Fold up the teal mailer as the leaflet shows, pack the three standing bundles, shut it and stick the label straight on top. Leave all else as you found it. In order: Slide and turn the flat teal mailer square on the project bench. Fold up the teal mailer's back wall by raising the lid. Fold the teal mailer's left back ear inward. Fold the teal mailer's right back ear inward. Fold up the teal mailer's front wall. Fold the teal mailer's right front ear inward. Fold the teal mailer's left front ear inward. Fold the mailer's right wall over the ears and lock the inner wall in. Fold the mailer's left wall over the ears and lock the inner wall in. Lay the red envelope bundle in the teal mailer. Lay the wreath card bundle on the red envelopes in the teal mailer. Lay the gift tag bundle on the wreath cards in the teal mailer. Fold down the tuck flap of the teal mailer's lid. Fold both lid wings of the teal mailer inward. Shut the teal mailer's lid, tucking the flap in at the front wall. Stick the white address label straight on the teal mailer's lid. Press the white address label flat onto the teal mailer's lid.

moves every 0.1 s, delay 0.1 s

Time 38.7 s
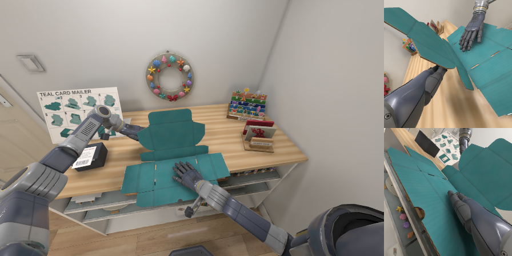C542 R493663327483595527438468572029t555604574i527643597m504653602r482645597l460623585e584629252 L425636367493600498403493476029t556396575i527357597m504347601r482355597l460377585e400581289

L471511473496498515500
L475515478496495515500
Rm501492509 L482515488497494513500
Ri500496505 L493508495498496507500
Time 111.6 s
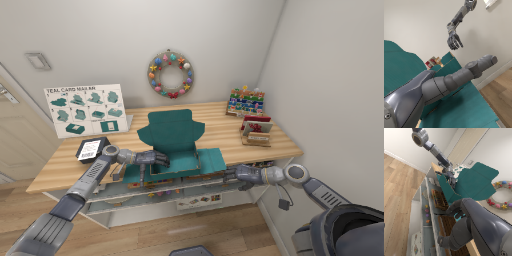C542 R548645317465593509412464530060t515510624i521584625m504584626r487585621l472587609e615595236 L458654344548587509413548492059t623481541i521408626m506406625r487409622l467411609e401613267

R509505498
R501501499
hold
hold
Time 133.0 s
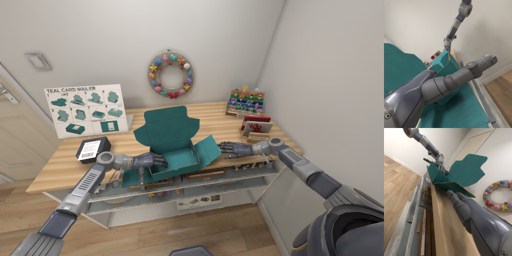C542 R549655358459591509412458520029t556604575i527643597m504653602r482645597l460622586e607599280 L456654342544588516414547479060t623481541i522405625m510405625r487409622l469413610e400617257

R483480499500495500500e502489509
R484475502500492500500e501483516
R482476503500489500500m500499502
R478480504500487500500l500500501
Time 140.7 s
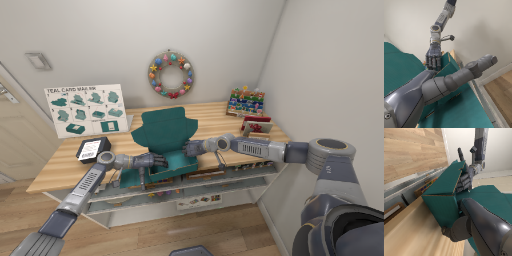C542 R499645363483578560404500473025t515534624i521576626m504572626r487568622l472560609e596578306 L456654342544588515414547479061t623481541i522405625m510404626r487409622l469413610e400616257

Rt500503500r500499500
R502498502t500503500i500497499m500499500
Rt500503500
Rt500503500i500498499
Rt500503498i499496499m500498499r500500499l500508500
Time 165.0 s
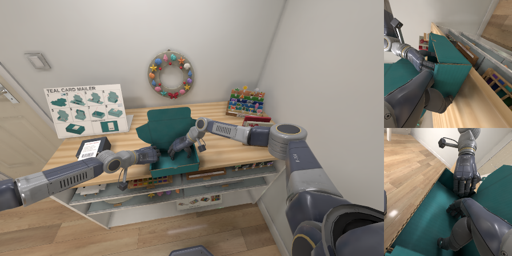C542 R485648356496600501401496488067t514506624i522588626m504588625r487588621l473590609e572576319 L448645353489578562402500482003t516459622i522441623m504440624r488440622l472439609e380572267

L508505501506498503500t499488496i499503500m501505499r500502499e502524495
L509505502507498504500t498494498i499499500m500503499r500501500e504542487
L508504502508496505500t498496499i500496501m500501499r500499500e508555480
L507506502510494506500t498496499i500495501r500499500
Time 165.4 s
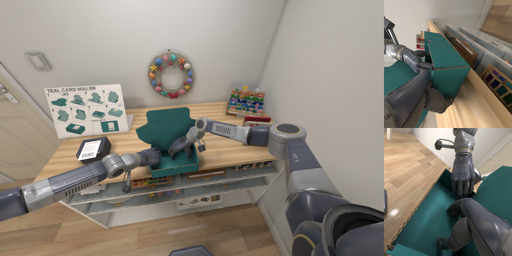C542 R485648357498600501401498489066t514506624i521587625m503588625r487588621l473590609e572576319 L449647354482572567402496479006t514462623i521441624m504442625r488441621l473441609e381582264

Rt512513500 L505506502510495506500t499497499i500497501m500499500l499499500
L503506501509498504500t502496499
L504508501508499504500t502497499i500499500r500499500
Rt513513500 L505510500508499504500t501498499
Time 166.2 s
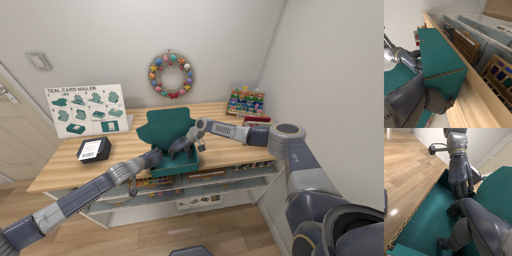C542 R485648357498600501401498489066t514506624i521587625m503588625r487588621l473590609e572576320 L449646356474560576404493472012t515466624i521436625m504441625r488439621l472440609e385600256

L504512500r500501500
Li500499500
hold
Rt514513501 L504510500505499502500t500499500i500499500m500498500r500499500l500499500
L504506500503501501500t500506500i500495500m500492500r500493500l500492501
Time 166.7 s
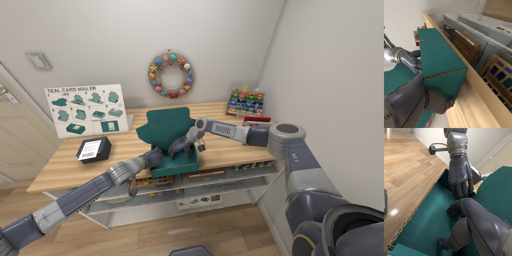C542 R485648357498600501401498489066t514506624i521587625m503588625r487588621l473590609e572576320 L449646356474560576404493473013t515466624i521435625m504440625r488440622l472440609e385600256

L503503500499503499500t500514500i500490500m500486500r500486500l500487501
L502499500495504497500t500515500i500490500m500486500r500486500l500488500
Rt513513500 L501494500491502496500t500513500r500490500l501490499
L500489498487501496500t500509500l500493499
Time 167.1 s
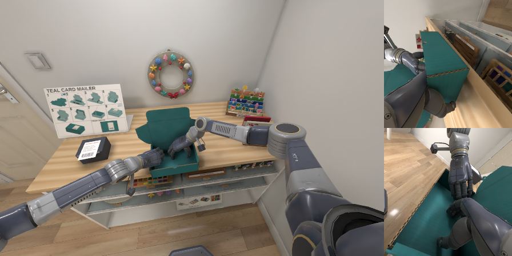C542 R484648357498600501401498489065t515507625i521587625m503588625r487588621l473590609e571576320 L450646355481566573403495478036t515478624i521426625m504427625r488427622l472428610e381589261

Rt513512499 L500488496486500497500t500503500e505430533
Re503513496 L499489498489499497500t500499500e511441526
Rt513511499e503512496 L498491499490499498500e510461516
L498490500489499498500e504484505
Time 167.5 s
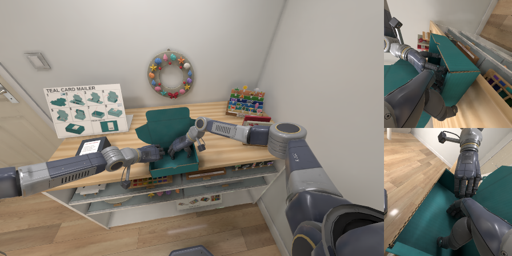C542 R485648357498600501401498488065t515508625i521587625m503588625r487588621l473590609e571576319 L449642353485581557402497479045t515484624i521424625m504424625r488423622l472422609e383558275

L500489498486500496500e500505500
L501488496484501495500
Rt512510500 L501488496484501496500
L501488497484500496500
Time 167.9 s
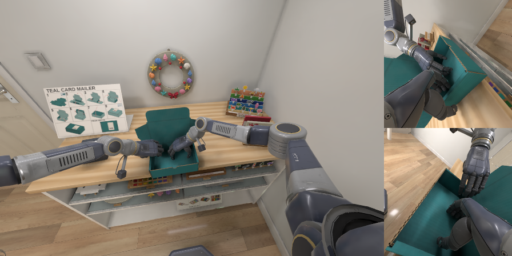C542 R485648357497600501401498488065t516507624i521587625m503588625r487588621l473590609e572576319 L450638352489590542402498480044t515483624i521424625m504424625r488423622l472421609e383559274

L501488497484500496500
L501488497484500496500
Rt511510500 L500488497484500496500e509499512
L494489495485501496500e507497509
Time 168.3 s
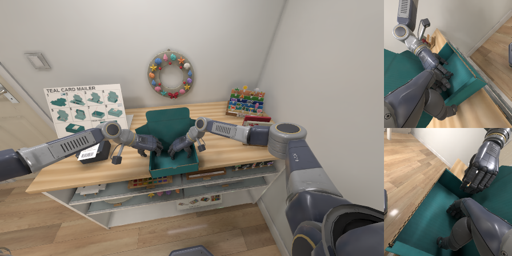C542 R485648357497600501401498488065t516507624i521587625m503588625r487588621l473590609e571576319 L450633350495598519402499481044t515483624i521424625m504424625r488423622l472421609e385561277

Rt511509500 L482489490489501497500
L479492489493500499500
L488496494
L497499498499500500500
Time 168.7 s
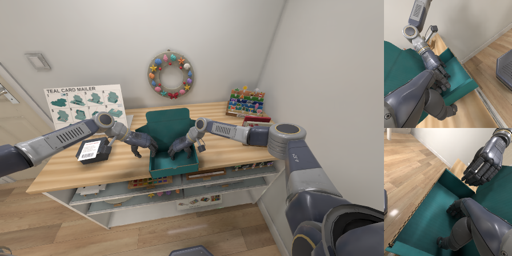C542 R485649356497600501401498489065t516507624i521587625m503588625r487588621l473590609e571576319 L444629346500600501402500482044t515483624i521424625m504424625r488423622l472421609e385560277

hold
hold
Rt511509501 L498506501
L495510501
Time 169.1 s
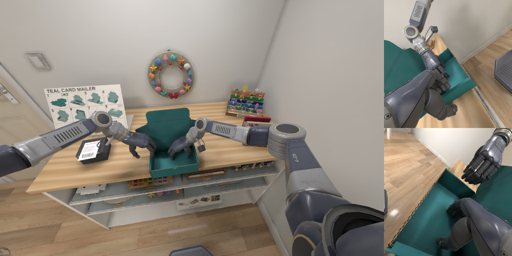C542 R484649356497600501401497488066t516507624i521587625m503588625r487588621l473590609e571576319 L444629345500600501402500482044t515483624i521424625m504423625r488423622l472421609e385560276

L497510500
L499508499
L500509499
Rt511509500 L500512499
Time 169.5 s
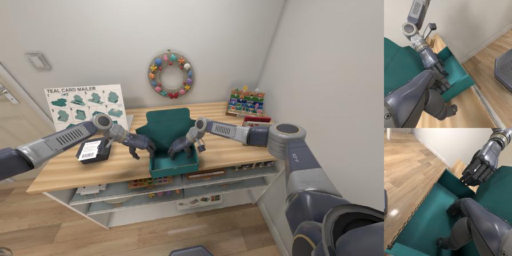C542 R484649357497600501401497488066t515506625i521587625m503588625r487588621l473590609e571576319 L443632346501600501402501482043t515483624i521425625m504424625r488423622l472421609e385563276

Rt511509500 L499514499
L498516499i501498501
Rt511508500 L498516499e503500505
L498515499i501496502m499497502e503499504
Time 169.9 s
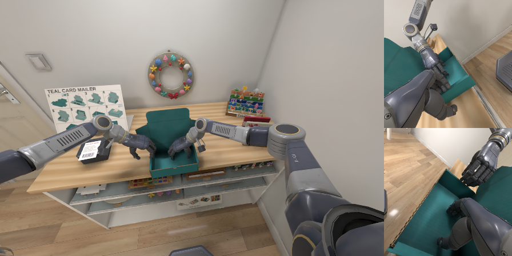C542 R484649357497600501401497489065t515507625i521587625m503588625r487588621l473590609e571576320 L443632347503600501402503482042t515483624i521426624m504426624r488423622l472421609e384565277

Rt512508500 L497509499m499496502
L497503499i500495502m499495502
L499494499
L500487499i500496501
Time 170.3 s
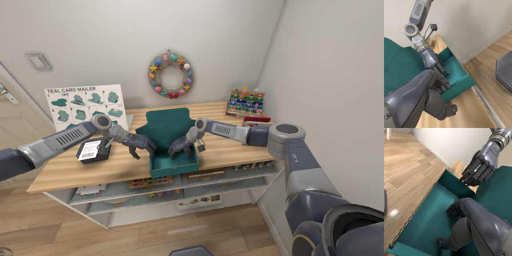C542 R484648357497600501401497489066t515506624i521587625m503588625r487588621l473590609e571576320 L442631346502600501402502482045t515483624i521423626m504423626r488423622l472421609e385562277

L501487499i500500499m500501500
Li500502499
Lm500502499
hold
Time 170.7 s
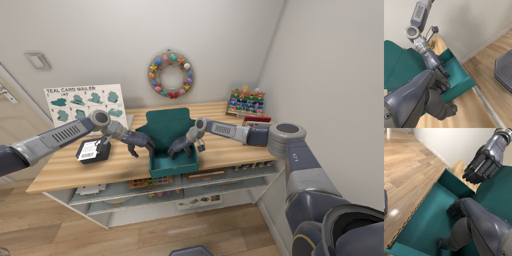C542 R484648356497600501401498488066t516506624i521587625m503588625r487588621l473590609e571576319 L442628345500600501402500482045t515483624i521423625m504423626r488423622l472421609e384560276

Li500501500
hold
Rt510508501 L500500499
L499500499
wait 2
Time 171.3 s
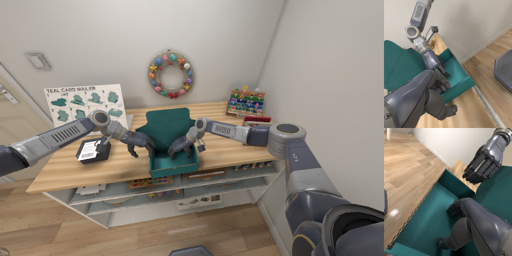C542 R484648356497600501401497489066t515506625i521587625m503588625r487588621l473590609e571576319 L442628345500600501402500482044t515483624i521424625m504424625r488423622l472421609e384560276

hold
Re504517495
Re504528492
Re505537488
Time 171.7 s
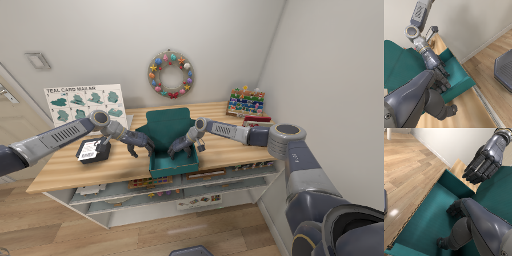C542 R484648356497600501401498488066t515506625i521587625m503588625r487588621l473590609e572576319 L442627345500600501402500482044t515483624i521424625m504424625r488423622l472421609e384560276

Re503540486
Re501539485
Re498538485
Re495538484 Le502497502
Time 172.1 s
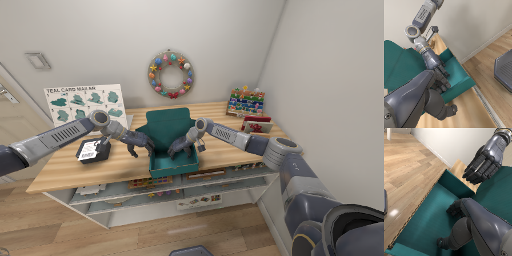C542 R484648356497600501401497488066t515506625i521587625m503587625r487588621l473590609e571591315 L442627345500600501402500482044t515483624i521424625m504424625r488423622l472421609e384560276

Re493537483
Re490535482
Rt510508500e489532482
hold
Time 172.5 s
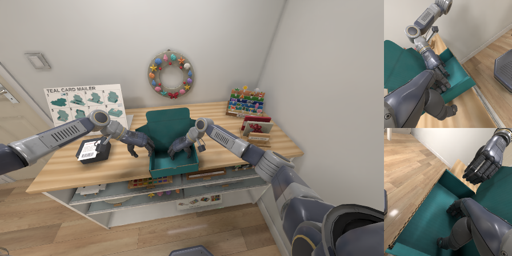C542 R484648356497600501401497488066t515506625i521587625m503587625r487588621l473590609e569600311 L442628345500600501402500482044t515483624i521424625m504424625r488423622l472421609e385559276

hold
Rt511508500
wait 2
R500501494499503504500 L500492500500499500500
R500491494500507505500 L500485499500498500500
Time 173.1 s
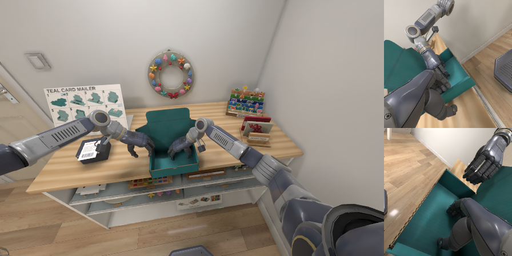C542 R485648356497600501401497489066t515507624i521587625m503587625r487588621l473590609e567603309 L442627345500600500402500482044t515483624i521424625m504424625r488423622l472421609e385559276

R499489496501512506500 L498484497500495500500
R499491496502516506500t494496500 L495486494500491499500
R498495496503518505500t491493500 L494488494501489499500
R498497497504518504500t491493500 L494491495501488499500
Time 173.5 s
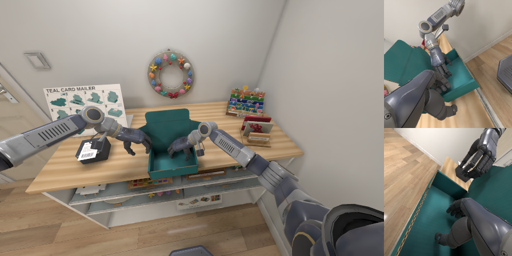C542 R484645354491599504401490508061t522511625i521587625m503587625r487588621l473590609e572607304 L440621344501600501404501472044t515483624i521424625m504424625r488423622l472421609e382555272

R497497497504517504500 L494492496500488499500e495489488
R497498497503517505500 L493493496500489499500e496488489
R498498497503517505500 L494492495501489500500
R498497496504517504500 L494492495501489500500
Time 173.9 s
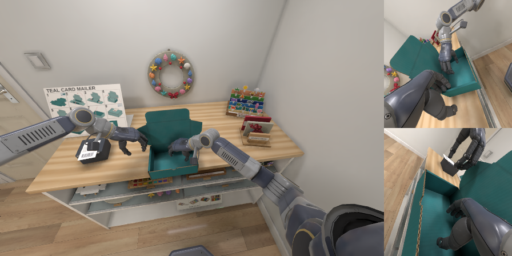C542 R482644353486598512407483534066t515506625i521587625m503587625r487588621l473590609e575614297 L437617342502600502410502456044t515483624i521424625m504424625r488423622l472421609e380550265

R498497496504518504500 L494492495500489499500e495496487
R497497497503518504500 L494492495500489499500e494501486
R497498498503517504500 L494493495501489499500e494503486
R496499499503517504500 L494492496501489499500e495501487
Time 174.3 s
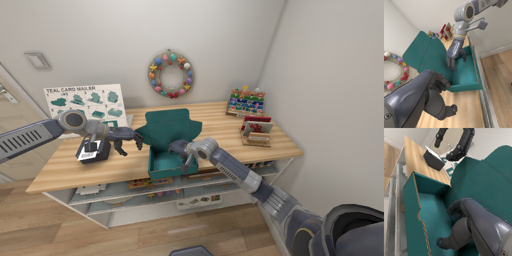C542 R481642353484596522423474558066t515506625i521587625m503587625r487588621l473590609e572623287 L434613340503600503421504439044t515483624i521424625m504424625r488423622l472421609e377548257

R495500500504517504500 L494492495500489500500e495501487
R494500502504518504500 L494492495500489500500e496503489
R494500503504518504500 L494492495500489499500e496503488
R494501503503517504500 L494492496501490499500e497503490
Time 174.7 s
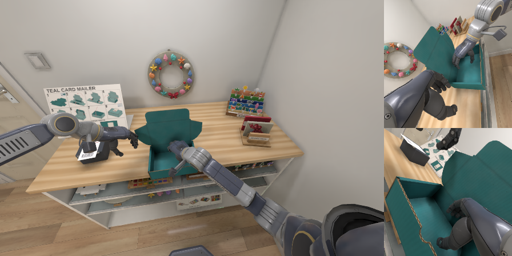C542 R478642354485594530440467573066t515506625i521587625m503587625r487588621l473590609e566628281 L432610339503600503431505428044t515483624i521424625m504424625r488423622l472421609e375548253

R493501503503517504500 L497495497501494500500e498500493
R493500503504518504500 Le500501500
R493500503504518504500
R493500504504517504500
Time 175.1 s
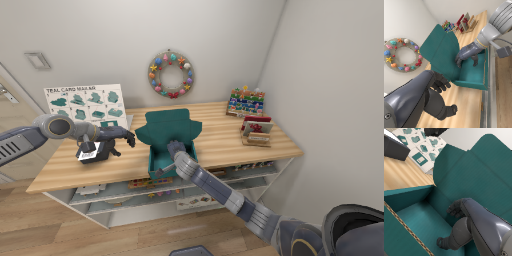C542 R475643356489592538464460584066t515506625i521587625m503587625r487588621l473590609e558630279 L430609338503600505436506423044t515483624i521424625m504424625r488423622l472421609e374548250

R494500508503516504500
R494500512503513503500m501500500
R495500519502508502500
R496499525
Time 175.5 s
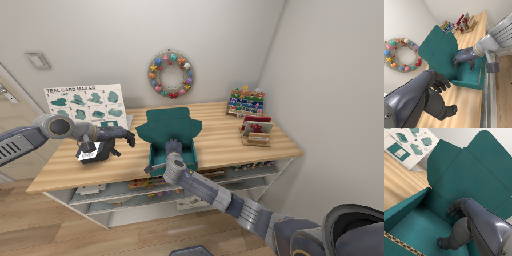C542 R472643360493589544484455588066t515506625i521587625m504587625r487588621l473590609e551629283 L430609338503600505436506423044t515483624i521424625m504424625r488423622l472421609e374548250

R496499528
R497498525500500500500
R499490511
R503479497
